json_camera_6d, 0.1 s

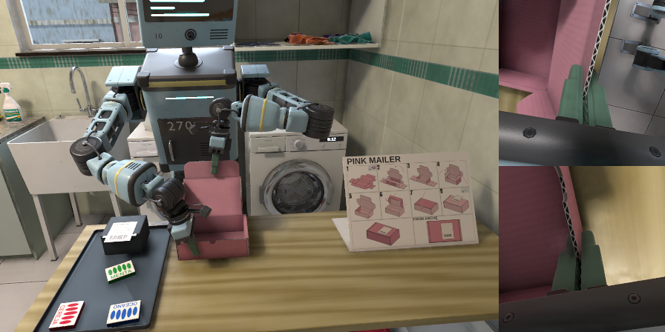R -163 258 968, 29 87 41, 6 41 -91, 2. L -120 14 1078, -15 95 28, -6 -29 95, 2. Base. Camera 1440, -2 -91 -40
{"right": {"position": [-0.163, 0.258, 0.968], "rotation": [0.955, -0.291, -0.063, 0.065, 0.407, -0.911], "gripper": 0.002}, "left": {"position": [-0.120, 0.014, 1.078], "rotation": [-0.987, -0.127, -0.100, -0.059, -0.295, 0.954], "gripper": 0.002}, "base": [0.000, 0.000, 0.000]}

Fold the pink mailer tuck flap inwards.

{"right": {"position": [-0.163, 0.261, 0.970], "rotation": [0.955, -0.291, -0.062, 0.065, 0.408, -0.911], "gripper": 0.000}, "left": {"position": [-0.119, 0.015, 1.079], "rotation": [-0.986, -0.129, -0.109, -0.060, -0.337, 0.939], "gripper": 0.000}, "base": [0.000, 0.000, 0.000]}
